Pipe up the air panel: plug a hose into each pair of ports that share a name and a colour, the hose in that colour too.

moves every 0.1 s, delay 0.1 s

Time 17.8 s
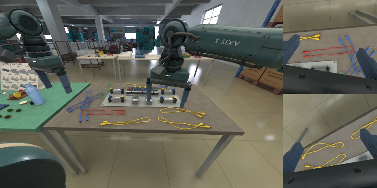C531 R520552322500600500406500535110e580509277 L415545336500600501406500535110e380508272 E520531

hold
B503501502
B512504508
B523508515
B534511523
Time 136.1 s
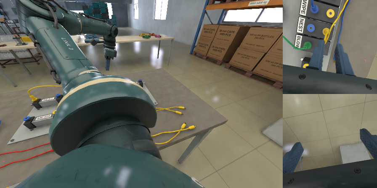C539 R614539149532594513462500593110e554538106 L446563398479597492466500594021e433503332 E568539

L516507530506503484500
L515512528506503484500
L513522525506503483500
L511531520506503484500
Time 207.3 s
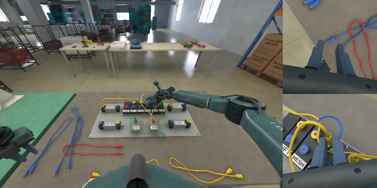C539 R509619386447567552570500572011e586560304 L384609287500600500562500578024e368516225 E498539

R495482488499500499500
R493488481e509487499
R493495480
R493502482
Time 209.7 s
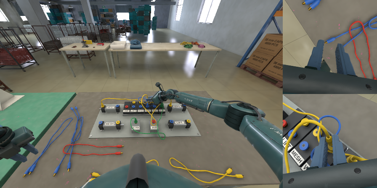C539 R509622386437561548560500580011e587567301 L384610287500600500562500578024e368516225 E498539

R499500500
hold
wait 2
R501502500
R501503500
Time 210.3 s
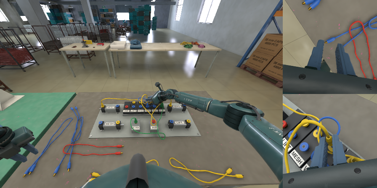C539 R509622386437561548560500580011e587567301 L384610287500600500562500578024e367516225 E498539

R500505500
R500507500
R500510500
R501512500
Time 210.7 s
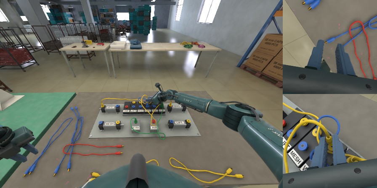C539 R509623387436560548560500580011e586568301 L384610287500600500562500578024e367516225 E498539

R501513500
hold
hold
R500509500
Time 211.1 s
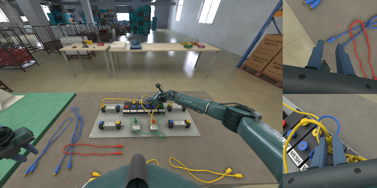C539 R509623387435559549560500580011e586569301 L384610287500600500562500578024e367516226 E498539

R500505500
R500501500
R501500499
hold
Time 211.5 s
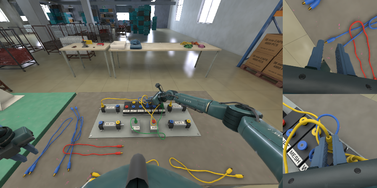C539 R510623386436560548560500580011e587568301 L385610287500600500562500578024e367516225 E498539

R500502500
R500504500
R500506500
R500508500499500499500
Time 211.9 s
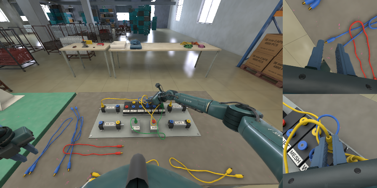C539 R510623386436560548560500580011e586568301 L384610287500600500562500578024e368516225 E498539

R500509500
hold
hold
R500511500
R500514500498500498500
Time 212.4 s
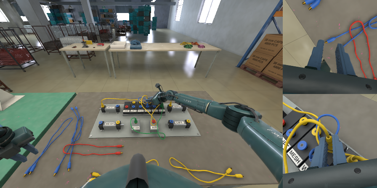C539 R510624387436560548560500580011e586569301 L384610287500600500562500578024e367516226 E498539

R500517500
R500519500
R501520500497500498500
R500520500495500497500
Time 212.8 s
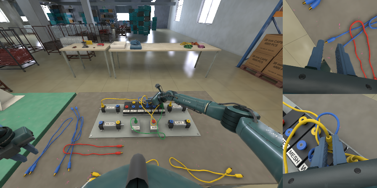C539 R509625387436560548560500580011e585570302 L384610287500600500562500578024e367516226 E498539

R500520500497500495500
R500520499500500494500
R500520499499500495500
R501519500497500497500
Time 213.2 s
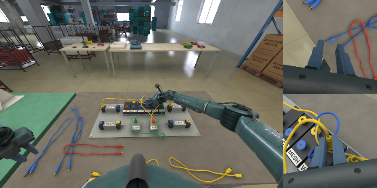C539 R509625387437561549560498580011e585569302 L384610287500600500562500578024e367516226 E498539

R501515500497500499500
R501511499499500500500
R501508499499500500500
R501506499499500500500
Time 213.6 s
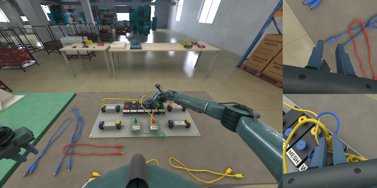C539 R509624387436560548560500580011e586569301 L385610287500600500562500578024e368516225 E498539

hold
hold
R500511500
R500517500500500499500
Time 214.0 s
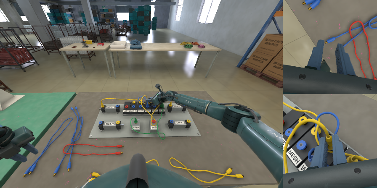C539 R509625387436560548560500580011e585570301 L385610287500600500562500578024e368516225 E498539

R500521499
R501525500
R501526500495500497500
R501525500493500495500
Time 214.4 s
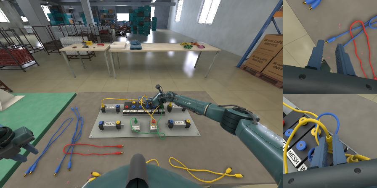C539 R509625388435557550560500580011e585572301 L384610287500600500562500578024e367516226 E498539

R500525500494500493500
R500525500496500492500
R500525499498500494500
R500524499499500496500
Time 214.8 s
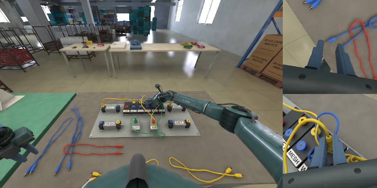C539 R509625388437560548561500580011e584570302 L384610287500600500562500578024e367516226 E498539

R501518499499500498500
R501511499499500500500
R501508499
R501506499499500500500
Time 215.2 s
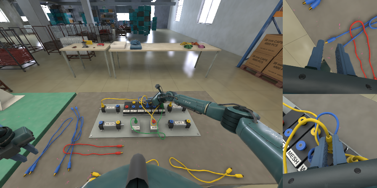C539 R509625387436558549561500579011e586570301 L385610287500600500562500578024e368516225 E498539

hold
hold
R501509499498500498500
R501513498497500497500
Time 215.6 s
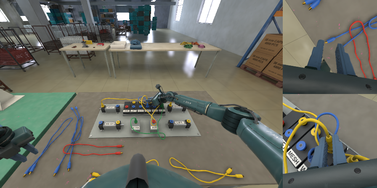C539 R509625387435558550561500579011e586570300 L385610287500600500562500578024e368516225 E498539

R502517498497499496500
R502521498497499496500
R502522497
R503523497
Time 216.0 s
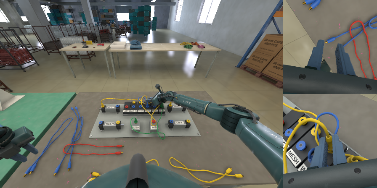C539 R509625388436559549560500580011e585571301 L385610287500600500562500578024e368516226 E498539

R503524497496500496500
R503524496
R504524496
hold
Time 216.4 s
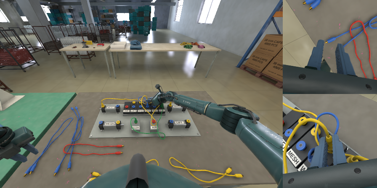C539 R509625388436558550561499579011e585571301 L385610287500600500562500578024e368516226 E498539

R504524495
R504523495
R503518496496500497500
R502511498497500498500
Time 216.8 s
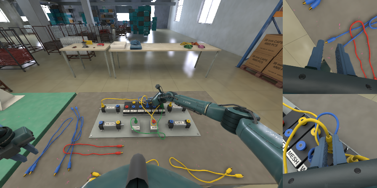C539 R509625387436558550561499579011e586571301 L385610287500600500562500578024e368516226 E498539

R501508499498499498500
R501506499498499499500
hold
R501506499499500499500
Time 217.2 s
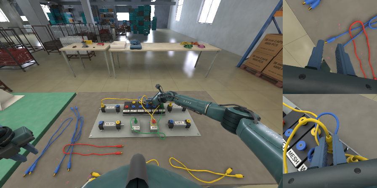C539 R509625387435558549560500580011e586571300 L385610287500600500562500578024e368516225 E498539

hold
hold
R501503499500500500500
R500501500
R500500500500500501500
